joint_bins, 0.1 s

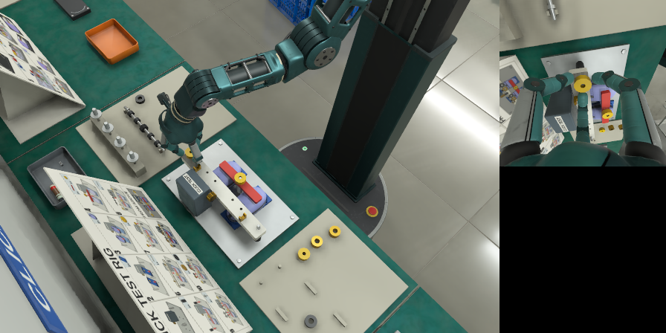R joints 15 19 74 -14 -62 -154, 510 -130 95, -8 6 -99, -79 60 10, 33, tips 0 -25 152, 22 13 152, -21 12 152. Torso joints 838. Base. Camera 810 405 1051, -35 -37 -86, -76 65 3

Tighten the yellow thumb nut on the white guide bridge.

128 128 128 126 127 132 43 128 129 128 128 128 128 128 128 128 128 128 128 128
